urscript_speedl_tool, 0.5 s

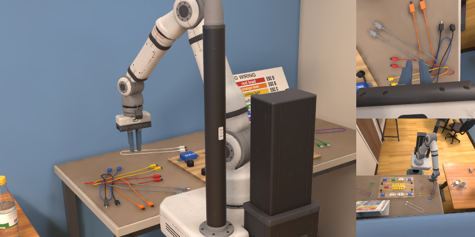R -167 587 1583, 1 100 0, -92 1 -39, 13. Base. Camera 1576, -1 29 96, 100 3 0

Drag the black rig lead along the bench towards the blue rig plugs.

speedl(in_tool([-0.021, 0.213, 0.119, 0.01, 0.00, 0.05]), a=5)
rq_move(224)
set_base([0.000, 0.000, 0.000])
